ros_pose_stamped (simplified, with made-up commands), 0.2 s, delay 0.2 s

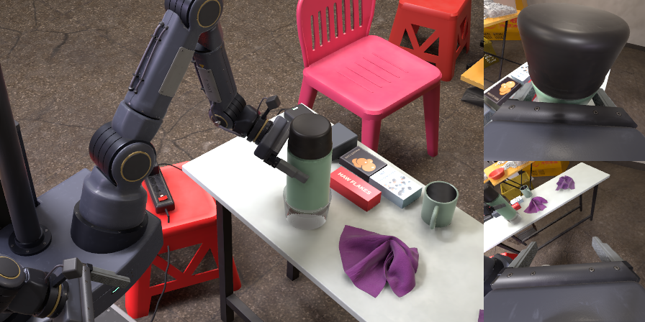R 396 -82 938, 41 69 -60, 80 -58 -13, 110. L 284 551 788, 86 30 -41, 33 -95 0, 97. Camera 1105 -561 1979, -52 56 -65, 74 67 -1
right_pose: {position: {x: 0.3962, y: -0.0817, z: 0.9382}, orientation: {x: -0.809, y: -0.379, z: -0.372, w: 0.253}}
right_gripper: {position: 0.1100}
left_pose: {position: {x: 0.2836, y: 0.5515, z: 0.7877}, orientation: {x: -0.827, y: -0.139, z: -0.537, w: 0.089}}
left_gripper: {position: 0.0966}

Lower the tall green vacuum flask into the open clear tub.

right_pose: {position: {x: 0.3961, y: -0.0820, z: 0.9382}, orientation: {x: -0.808, y: -0.379, z: -0.372, w: 0.253}}
left_pose: {position: {x: 0.2825, y: 0.5508, z: 0.7828}, orientation: {x: -0.826, y: -0.139, z: -0.539, w: 0.089}}
left_gripper: {position: 0.0865}
